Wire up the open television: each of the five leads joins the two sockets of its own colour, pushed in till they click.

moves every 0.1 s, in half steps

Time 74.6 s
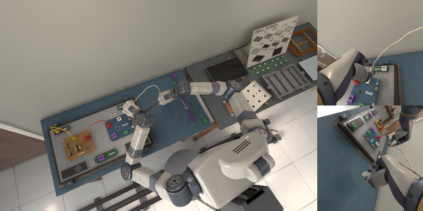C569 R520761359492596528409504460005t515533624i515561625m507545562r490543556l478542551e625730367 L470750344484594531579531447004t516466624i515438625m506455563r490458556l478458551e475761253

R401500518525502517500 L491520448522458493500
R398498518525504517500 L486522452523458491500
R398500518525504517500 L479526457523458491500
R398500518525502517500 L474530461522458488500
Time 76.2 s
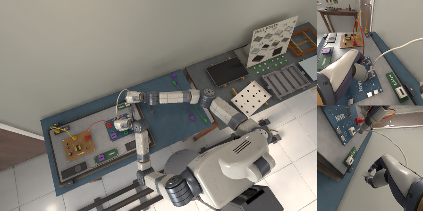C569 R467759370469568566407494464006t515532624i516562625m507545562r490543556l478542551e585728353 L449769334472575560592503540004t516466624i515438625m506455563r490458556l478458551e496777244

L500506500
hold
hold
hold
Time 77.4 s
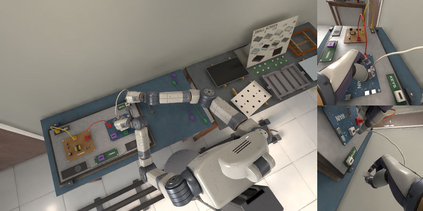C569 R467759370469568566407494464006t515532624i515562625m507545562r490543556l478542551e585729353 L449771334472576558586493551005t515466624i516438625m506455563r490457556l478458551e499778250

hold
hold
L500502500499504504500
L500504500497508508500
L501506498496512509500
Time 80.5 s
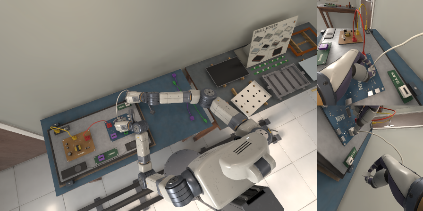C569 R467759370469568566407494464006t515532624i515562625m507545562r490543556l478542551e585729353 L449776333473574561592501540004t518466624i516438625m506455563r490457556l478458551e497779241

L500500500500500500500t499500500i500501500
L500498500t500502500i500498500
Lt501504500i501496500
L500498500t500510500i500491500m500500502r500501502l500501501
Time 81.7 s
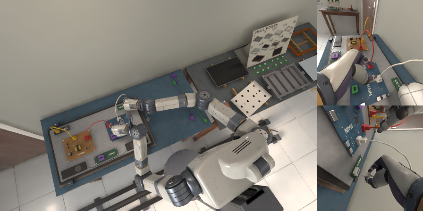C569 R462769361470567568407494464006t515532624i515562625m507545562r490543556l478542551e580728349 L447759323473574561592501540020t515478624i515428625m507457574r490460565l479461559e493777239

R496520492 L476462474
L486480488
hold
R500502500
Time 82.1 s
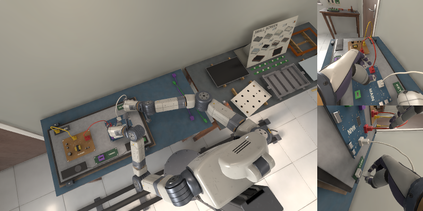C569 R461771361470567568407494464006t515532624i515562625m507545562r490543556l478542551e579730348 L445755320473574561592501540020t515478624i515428625m507457574r490460566l479461559e490776239

R500502500
hold
hold
R500504500t500507498i501493498
R500508500502502501500t500506499m500500501
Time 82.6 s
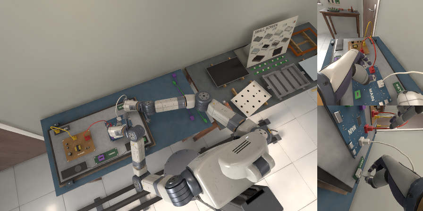C569 R461771361470567568407494464006t515532624i515562625m507545562r490543556l478542551e579730348 L445756320473574561592501540020t515478624i515428625m507457574r490460566l479461559e490776239

R500508500i501494499l500500501
R500506500t501506499i501495499m500500502r500500501
R499506502
R500508500t501505498r500499501l501499501
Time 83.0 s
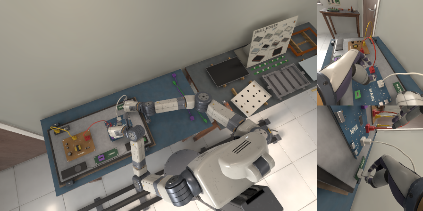C569 R461773361470566569407494465006t515532624i516563625m507545564r490543557l478542552e579731347 L445756320473574561592501540020t515478624i515428625m507457574r490460566l479461559e490776239

R500506500t500505499m500500501
R500504500r500499501
R500504500
R500504500t501505499m500500501l500500501
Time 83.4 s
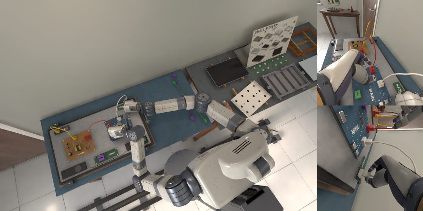C569 R461773361470566569407494465006t515532624i516562625m507545564r490542558l479541552e579732347 L445756320473574561592501540020t515478624i515428625m507457574r490460566l479461559e490776239

hold
hold
R501508503t502509497i501491497
R502512504t502513496i501488496r500501499l500500499
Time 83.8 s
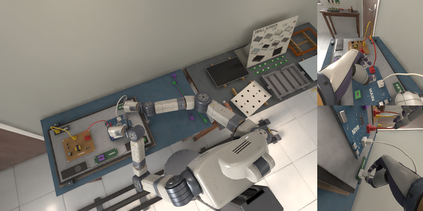C569 R461774361470566569407494465005t515533624i515562625m507545565r490542558l478541553e579732347 L445756320473574561592501540020t515478624i515428625m507457574r490460566l479461559e490776239

R502514504500502500500t503516495i502485495m500500499l500501499
R502516504t503518493i503482493m500500498r499501498
R501518506499504497500t504521492i504479492l500501499
R503520507t505523491i505476490
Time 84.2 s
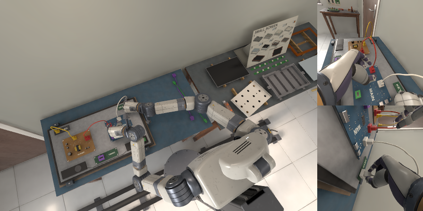C569 R461775361471566569406494466004t514535623i516562625m507545563r490543557l478542552e579733346 L445755320473574561592501540020t515478624i515428625m507457574r490460566l479461559e490776239

R502522508t506525490i505473488
R505524511t506525489i501470486
R506524509499502497500t505524489i494478489
R502514516501504498500i500476489
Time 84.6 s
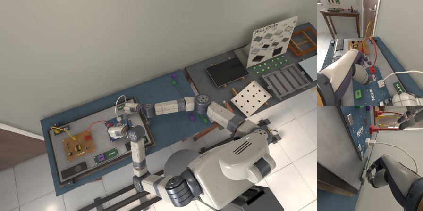C569 R462777360471566569406494466000t507536622i519558624m507545563r489543556l478542551e579734346 L445755320473574561592501540020t515478624i515428625m507457574r490460566l479461559e490776239

hold
L498502503
hold
R503508514t506513496i500488495 L499498504497502501500
R501502506500502500500t501500500i501500500 L503492507494508506500
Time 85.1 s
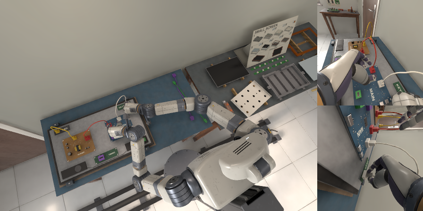C569 R462777360471567569406494466001t505536622i518559624m507545563r489543556l478542551e579734346 L445755320473575561592502539020t515478624i515428625m507457574r490460566l479461559e490776239

R501498503500500500500t500498500i500502500 L505482511488518511500e473482494
R499496502t501496500i501504500 L510470514480528515500e458472494
R500496500t503488501i499511501m500499503r500499502l500500501 L514456519473536523500
Rt506488502i498515501m500500506r500498504l501497503 L519446522468546527500
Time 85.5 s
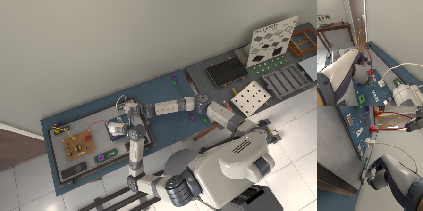C569 R462776360471567569406494466011t507528623i518565625m507544565r489542557l478542552e579734346 L447748323475580555597518518020t515478624i515428625m507457574r490460566l479461559e483771239

R502494497t507491502i498515501m500498507r500499503l501499503 L520440523467552528500
R504488491t506497501i498504500m499500506r500499507l501498505 L522438524467556528500
R508478481i499498500m499500505l501499504 L522438524468558529500
R515468471498500499500t502500500i499496500l501499504 L522436524469560528500e444440501
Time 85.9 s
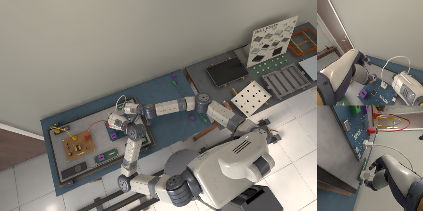C569 R463773357471567569406494466020t514523624i516572625m506544573r490541564l479539557e580734347 L451736328477587544590536475020t515478624i515428625m507457574r490460566l479461559e472761239

R522462464493500496500m500500502 L523438523472560527500e448438499
R531460458485498490500r500500501l500500502 L523436523475562527500
R541464457476496482500l500500501e513452531 L525440524477562528500
R547470459468496476500m500500501e511436534 L524444526478564529500
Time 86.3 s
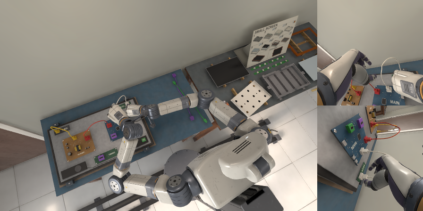C569 R470766349476576560406498465020t514523624i515571625m506543574r490541566l478539559e582729351 L456724332477590537563543435020t515478624i515428625m507457574r490460566l479461559e462749240

R552478465460496470500e512442529 L527456528481564528500
R554484469455494467500e514462522 L528470531483564529500
R556484477452492468500 L533486534484562530500
R559484487451492469500 L536500539486562532500
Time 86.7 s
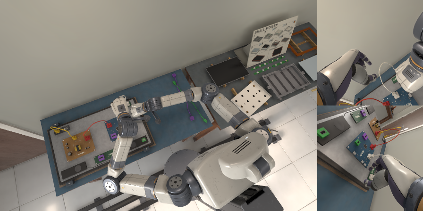C569 R481763342492594534408506460020t514523624i515571625m506543574r490541566l478539559e585720356 L462719338474590536520542411020t515478624i515428625m507457574r490460566l479461559e457741240

R563486499451492469500 L540516541488562533500
R567488509448490470500 L540526544490562537500
R568490514447490471500 L541532542490560539500
R568490517446490473500 L543534543489560541500
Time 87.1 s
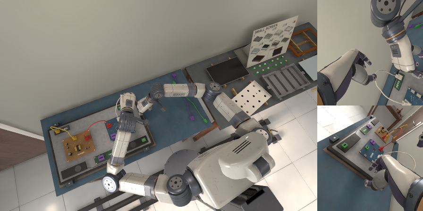C569 R495761342510600500413508452020t514523624i515571625m506543574r490541566l478539559e590721359 L470724347468585541471533410020t515478624i515428625m507457574r490460566l479461559e456739242

R570492518447492474500 L543534543490556544500
R568492517446492476500 L543534543490554544500
R572494515448492477500 L545534545491550542500
R574498511453492480500e527520506 L546532546492542538500
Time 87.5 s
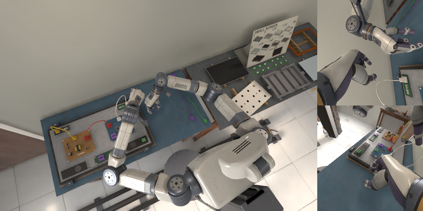C569 R510759344526591467417503445020t514523624i515571625m506543574r490541566l478539559e594726360 L478730356460578548435513425020t515478624i515428625m507457574r490460566l479461559e457737249

R578504509463494483500 L556534550495534533500
R579508505475496488500 L565534554498524525500
R581510501484498492500t501502500i500497500 L575534557499514516500t500497500i500503500
R582514497491500496500t501512498i501488498m500500498r500500498l501500498 L580532561500506507500t501487497i502513497m500500498r500500498l500499499
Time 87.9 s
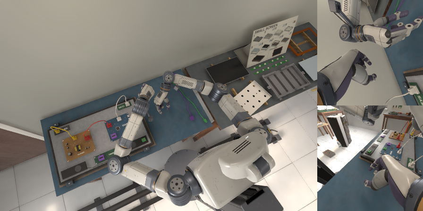C569 R526760344533582453418500443018t515523624i516570625m506543574r490541566l478539559e605731362 L492737367456572553423500436018t515476624i515430625m507457574r490460566l479461559e461738261

R585516495493500496500t501505499i500495499m500501500r501500500l501500500 L583532563502502504500t500495499i500505499m499500500r499500500l500499500
R591518494t501514497i501486497m500500498r500500498l500500498 L585534564503500502500t501485496i502514496m500500498r500500498l500499498
R594518493497500498500t500495501i499505501m500500501r500500501l500500501e593516509 L585534564503500502500t499501501i499499501m500500501r500500501l500500501
R597518493495500497500 L585536564503500502500t500494499i500506499m500500498r500500498l500500499
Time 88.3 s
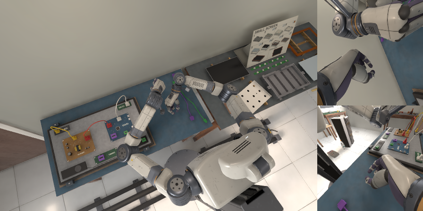C569 R542763343534580451418500443003t516534622i516560624m506543573r490541564l478539558e622736364 L506743378455571554423500436001t516465622i517441623m506457573r490460565l479460558e471742275

R597518495 L584538561503500502500t499510503i498490503m500500502r500500501l500500501
R594520496495500497500 L579544558503500502500r500500501l500500501
R594522496 L577554554503500502500
R593526498495500497500 L573564549503500502500
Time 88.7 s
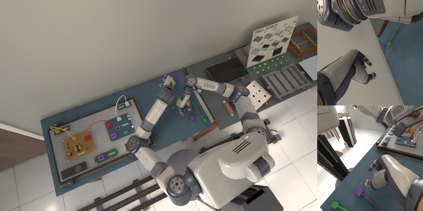C569 R564768341535578449418500443015t515525624i515568625m506543574r490541566l479539559e641738363 L524753392453569555423499436015t515474624i515432626m506457574r490460566l478461560e483746286

R592530499 L571570545503500502500
R588534501495498497500e578496480 L567574543503500502500
R587536503 L567576543503500502500
R582538504498500496500 L567576543503500502500
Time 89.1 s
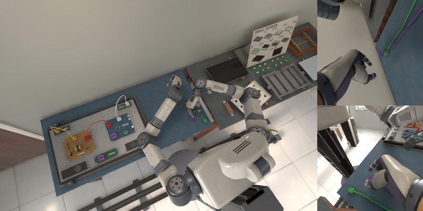C569 R579774342537576447418500442016t515525624i515568625m506543574r490541566l479539559e657738359 L536766399452568556423499436016t515475625i515432626m506457575r490460566l478461560e496751292

R573536503498500496500 L564572541503502502500
R565532503 L558566536504502501500e553506521
R551524503 L543550529e533492522
R537518503 L530536520e519488518
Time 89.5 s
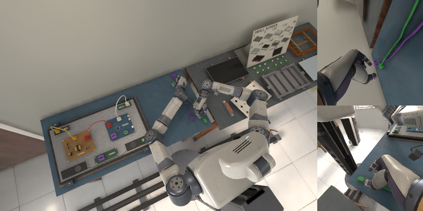C569 R594780342538575446418500443016t515525624i515568625m506543574r490541566l479539559e667737355 L548780407452566558423500436016t515475625i515432626m506457575r490460566l478461560e507752296

R521510502 L517520511e511492512
R510506499 L508508503500500500500e504496505
hold
hold
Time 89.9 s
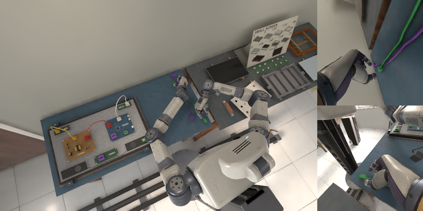C569 R596781342538575446418500442016t515525624i515568625m506543574r490541566l479539559e670737354 L550781408452566558423500436016t515475625i515432626m506457575r490460566l478461560e509751298

hold
R503506495 L496510502t500498500i500502500
R509514487t500505499i500495499 L494518506500498500500t501493499i501506499m500500499r500500499l500500499e498494503
R513522480t500502500i500498500 L493528507t500498500i500502500m499500500r500500501l501500500e496488507
R513528480t500506499i500494499m500500499 L496530507500498500500r500500501e493484510
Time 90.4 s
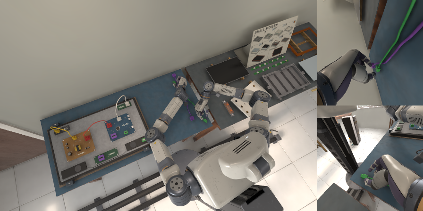C569 R597784340538575446418500442012t515528624i515566625m506543574r490541566l479539559e671737353 L549784409452566558423500436010t515471624i516435625m506457574r490460566l479461559e508750298

R510528485t500500501i500501501m500500501 L497528505r500500501e496488507
R504526493t500504499i500496499m500500499l500500499 L499522502t500496500i500505500e497492505
R501518498t500501501i500498501m500500501l501500500 L500512500t500495500m501500500e497492505
Rt500503500i500496500 L500508500t500494500i500506500e495492504
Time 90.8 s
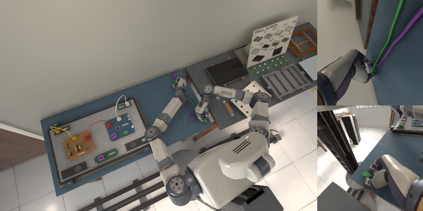C569 R598788338538575446418500442008t515530624i516564625m506543574r490541566l478539559e672739352 L549789410451566557424500435009t515470625i515436626m506457574r490460566l479461560e508748299

R500504500t500502501l500500501 L500504500t500495500i501506500e498494503
Rt500503500i501495500 Lt500499500i500502500e499498502
Rt499503500 Lt501492497i501508497m500500499r500500498l500500499
Rt499500500i500499500 Lt502485495i503515494m500500497r500500497l500500497
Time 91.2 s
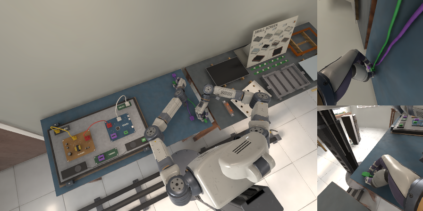C569 R598789338538575446418500442005t516532624i516560626m506543574r490541566l478539560e672739352 L549789409451566558424500435004t515467625i515440626m507457574r490460566l479461559e507747300

Rt500508498i501493497m500500499r500500499l501500499 Lt503480493i504520492
Rt501515495i502486494m500500497r500500497l501500497 Lt502481493m500500497r500500497
Rt501517494i502485494 Lt502481493m500500497r500500497l501500498
Rt500511497i501492498m500500497r500500497 Lt502481493i502520492m500500497l501500498
